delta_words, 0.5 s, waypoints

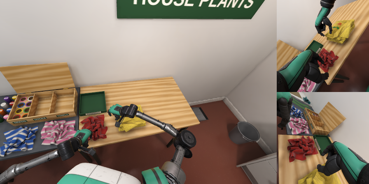R -93 793 425, -12 99 6, -83 -13 53, 20, tips 15 22 124, 15 71 126, 6 43 75, -10 40 66, -21 39 60. L -213 782 254, 0 100 1, -16 1 -99, 20, tips 15 -22 125, 15 -71 125, 6 -44 74, -10 -40 66, -22 -39 60. Base. Camera 971, 8 76 64, 99 -10 0

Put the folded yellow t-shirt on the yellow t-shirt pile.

R right 58 down 33 away 18 tipnear 4 cw 35 tipright 4 close 1t500501500i499500500m500500500r500499499l499500500 L close 1t500499499i500500501m500500499r500500499l500500500 B500500500
